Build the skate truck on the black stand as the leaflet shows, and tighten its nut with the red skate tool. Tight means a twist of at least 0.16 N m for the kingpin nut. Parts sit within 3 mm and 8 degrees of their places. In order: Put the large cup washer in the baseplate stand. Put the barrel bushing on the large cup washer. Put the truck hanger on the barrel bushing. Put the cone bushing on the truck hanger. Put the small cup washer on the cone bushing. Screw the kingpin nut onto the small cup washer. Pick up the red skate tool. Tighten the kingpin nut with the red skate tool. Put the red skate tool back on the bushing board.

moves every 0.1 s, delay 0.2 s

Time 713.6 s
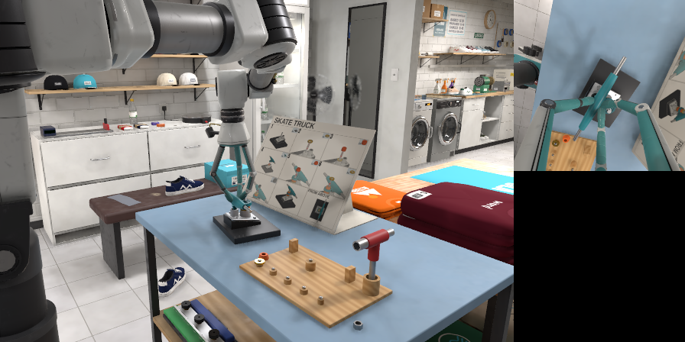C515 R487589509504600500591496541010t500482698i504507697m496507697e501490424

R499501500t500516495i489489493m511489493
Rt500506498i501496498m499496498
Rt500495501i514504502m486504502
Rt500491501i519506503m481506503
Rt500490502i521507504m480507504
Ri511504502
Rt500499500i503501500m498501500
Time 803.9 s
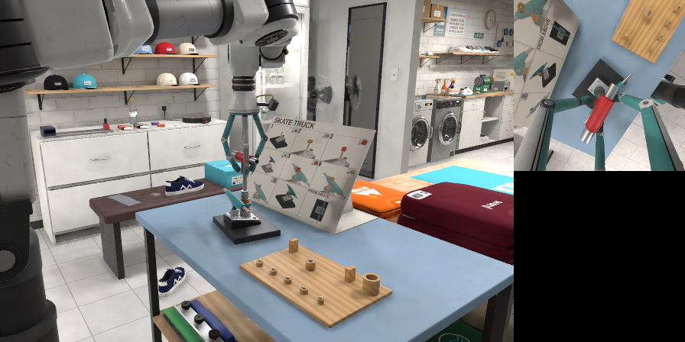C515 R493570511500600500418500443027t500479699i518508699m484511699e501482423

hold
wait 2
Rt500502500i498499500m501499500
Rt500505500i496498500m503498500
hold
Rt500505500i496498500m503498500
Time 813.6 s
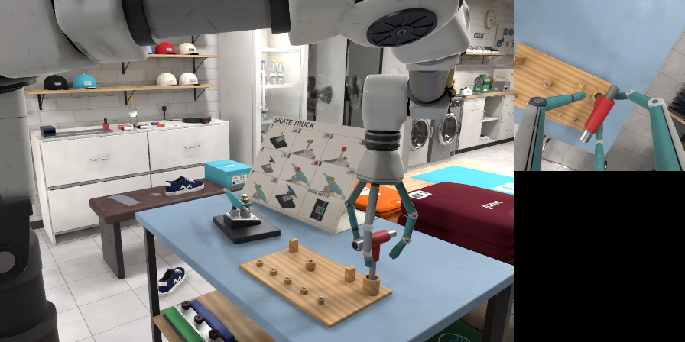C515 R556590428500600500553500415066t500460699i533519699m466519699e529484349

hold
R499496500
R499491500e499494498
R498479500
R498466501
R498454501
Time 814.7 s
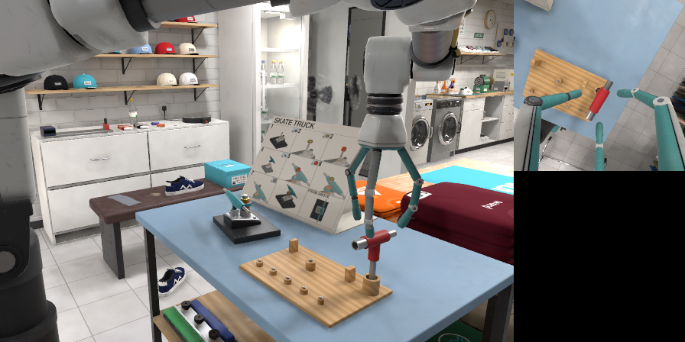C515 R555572428501600501553500415079t500454700i540523700m460523699e527476345

R468463493511500482500
R468467493512500482500
R470471494511500484500
R476477495509500487500
R483484498506500491500
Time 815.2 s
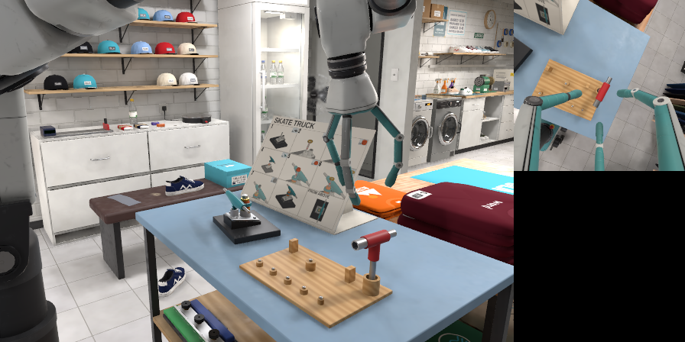C515 R547555426523596515552500415079t500454700i540523700m460523699e521466329

hold
hold
hold
R498499500
hold
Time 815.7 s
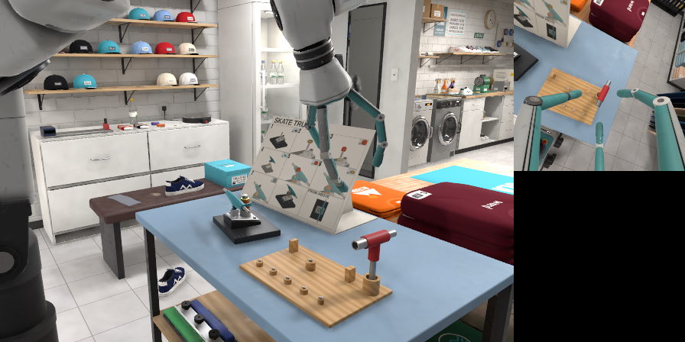C515 R542549425535591523553501415079t500454700i540523700m460523699e518463322

hold
hold
hold
hold
hold
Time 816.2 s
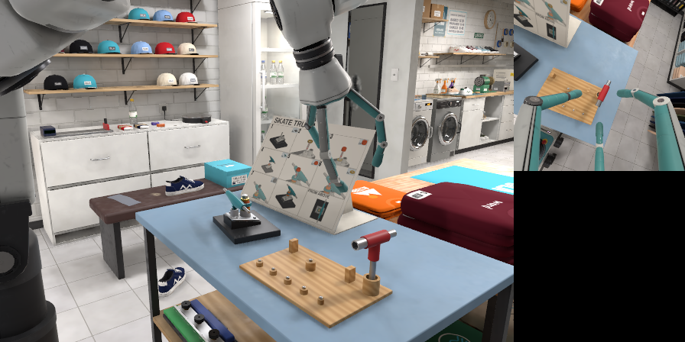C515 R541549425535591523553501415079t500454700i540523700m460523699e518464322

hold
hold
hold
hold
hold
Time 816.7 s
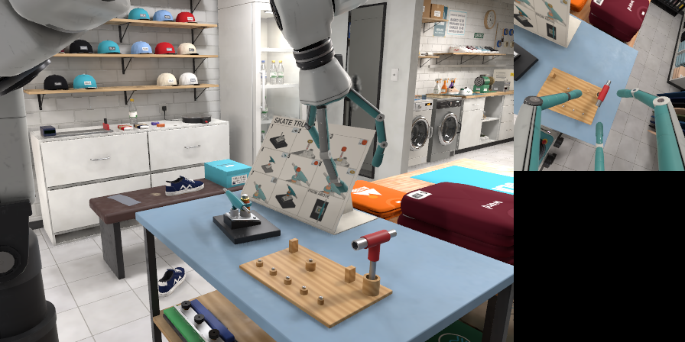C515 R541549425535591523553501415079t500454700i540523700m460523699e518464322

done
